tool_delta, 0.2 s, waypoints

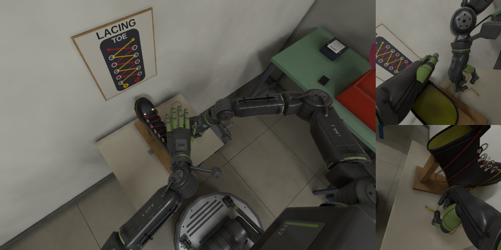R 97 768 296, 0 100 0, -98 0 -22, 7, tips 18 31 107, 18 63 108, 6 44 74, -10 40 66, -21 39 59. L 43 647 250, -6 89 44, 2 45 -89, 30, tips 55 -104 74, 27 -143 97, 4 -153 102, -18 -145 97, -40 -123 85. Base. Camera 800, 10 90 42, 99 -11 0

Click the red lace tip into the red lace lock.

R500500500500500500501t500500500i500500500m500500499r500500500l500500500 L499508515500501499500t500500500i500501501m500500500r500500500l500500500 B500500500
